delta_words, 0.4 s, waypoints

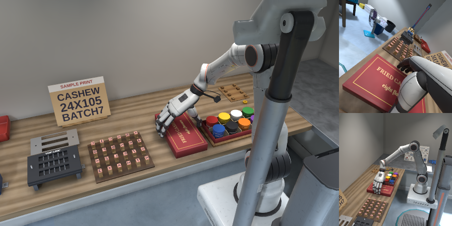R 57 877 1016, 0 100 0, -93 0 -37, 136, tips 21 -28 168, 30 160 169, 6 161 171, -17 162 165, -40 158 138. Camera 914, 0 61 79, 100 -1 0

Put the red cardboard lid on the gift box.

R down 4 away 1 tipaway 0t500501500i500500500m500498501r500498501l500499501
